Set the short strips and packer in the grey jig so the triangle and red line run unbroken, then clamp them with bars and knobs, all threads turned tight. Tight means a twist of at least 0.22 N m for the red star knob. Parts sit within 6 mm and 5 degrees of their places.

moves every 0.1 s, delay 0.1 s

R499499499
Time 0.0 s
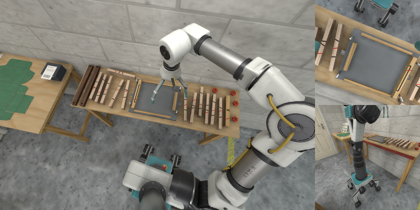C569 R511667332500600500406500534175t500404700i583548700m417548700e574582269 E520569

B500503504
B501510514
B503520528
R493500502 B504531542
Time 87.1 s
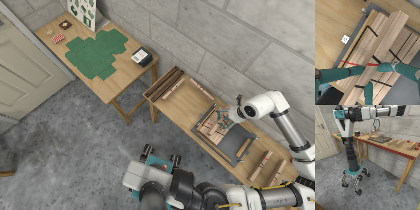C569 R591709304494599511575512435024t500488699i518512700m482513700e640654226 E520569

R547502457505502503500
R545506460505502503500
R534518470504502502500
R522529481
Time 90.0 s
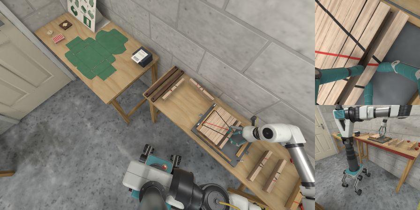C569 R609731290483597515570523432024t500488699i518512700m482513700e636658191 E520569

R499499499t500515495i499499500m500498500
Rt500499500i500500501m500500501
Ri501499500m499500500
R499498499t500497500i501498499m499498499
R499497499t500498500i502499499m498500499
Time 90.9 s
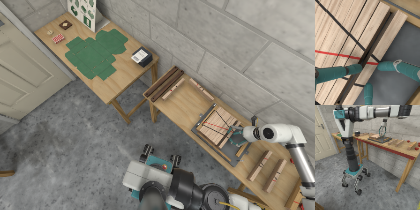C569 R609730290483597515570523432036t500479699i523515700m478514700e636658191 E520569

R495469504i498498500
R483468516499500499500i497498500
R469474529498500498500m501499500
R457485541497500498500i499499500e511501564
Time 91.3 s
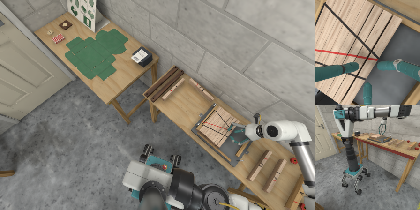C569 R608722292483597515570523432036t500477699i521513699m479513699e637657194 E520569

R451493547497500497500e508497572
R449497548497500497500
R449498548498500497500
R449499548498500497500
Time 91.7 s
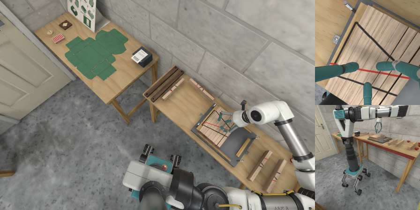C569 R590718309487599511571517432034t500477699i520512699m480512699e639657226 E520569

R450499548498500497500
R449499548498500497500
R449498547498501497500e475495571
R449498547498501497500e470493569
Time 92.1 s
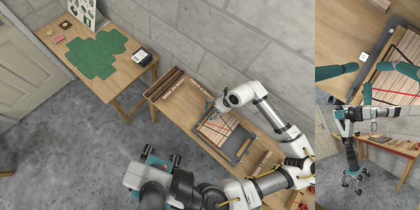C569 R573718326490599508571512431034t500477699i520512699m480512699e633656254 E520569

R450498547498500497500
R450499548498500497500
R450499548499500497500
R449499548499500497500
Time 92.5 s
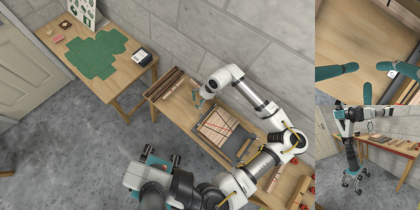C569 R556718342494600504571507430034t500477699i520512699m480512699e619653277 E520569

R449499547499500497500
R450499548498501497500
R451501547498501497500
R457511541499500497500
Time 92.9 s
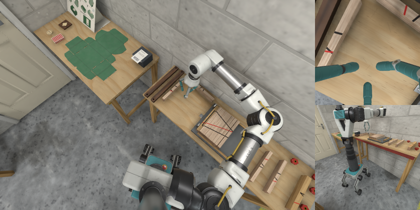C569 R542718357497600501571503430034t500477699i520512699m480512699e605652291 E520569

R465523533
R478531520500500499500
R489531509
R496522502
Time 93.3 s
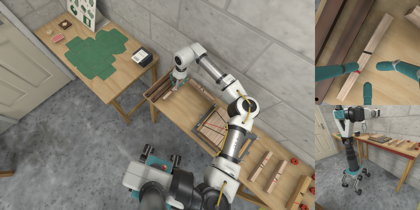C569 R529726369500600499571499430034t500477699i520512699m480512699e588656303 E520569

hold
R499502499501500500500
R499499499
hold
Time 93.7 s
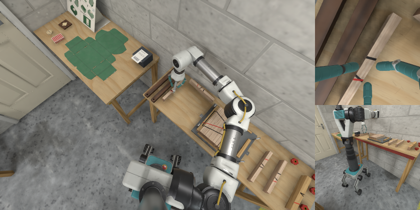C569 R529730370500600499571500430034t500477699i520512699m480512699e588658303 E520569

R499499499
R498503499
R498508499
R498512499
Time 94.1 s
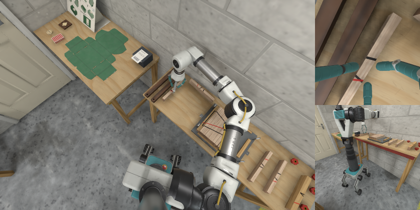C569 R529732370500600500571500430034t500477699i520512699m480512699e588658303 E520569

R499512499
R499508499
hold
hold
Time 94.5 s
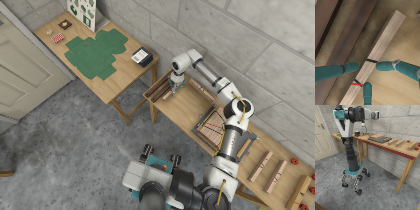C569 R529735370500600500571500430034t500477699i520512699m480512699e588660303 E520569

hold
Rt500512500i497498500m503498500
Rt500518498
Rt500518497
Rt500521494i497496500m503496500
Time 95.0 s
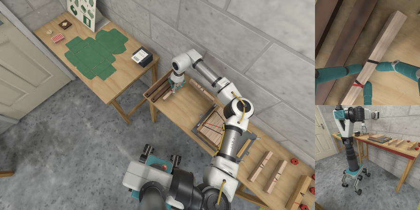C569 R529735370500600500571500430027t500486699i519513700m481513700e588660303 E520569

Rt500523492i495492499m504492499
Rt500525490i494486498m505486498
R499500499t500526488i492480496m506480496
Ri491474493m508474494
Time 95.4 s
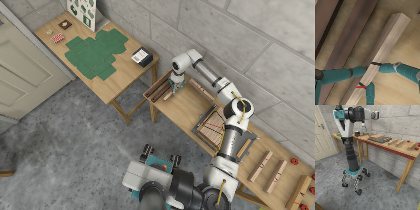C569 R529735370500600500571500430026t500491698i519517701m481517701e588660303 E520569

Ri489472492m510472492
hold
hold
hold
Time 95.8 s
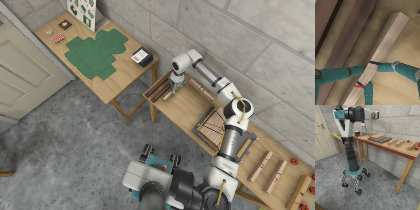C569 R529735370500600500571500430025t500488699i518513700m482513700e588660303 E520569

R499486500
R499471500
R498454500
R499446498500501500500
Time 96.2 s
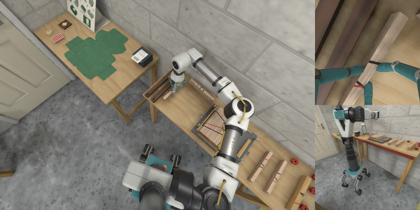C569 R529731370500600500571500430025t500487699i518512700m482512700e588658302 E520569

R503444494500505500500
R511448488501511501500
R524463475501524502500
R536479463501536504500e551494467
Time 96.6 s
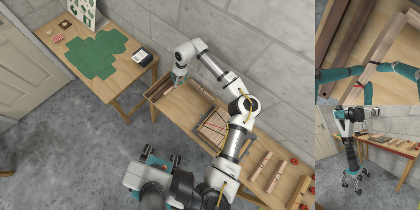C569 R531711367499600501565501424025t500487699i518512700m482512700e593648299 E520569

R544492455501544506500e560500457
R547497452500547506500
R547498451499548507500
R547499451498548507500
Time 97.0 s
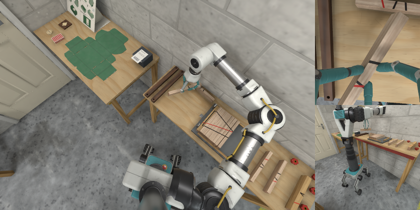C569 R546708353494600505518506402025t500487699i518512700m482512700e614648283 E520569

R547499452498548508500
R547499452497547508500
R546499452496547508500
R546499452495547509500
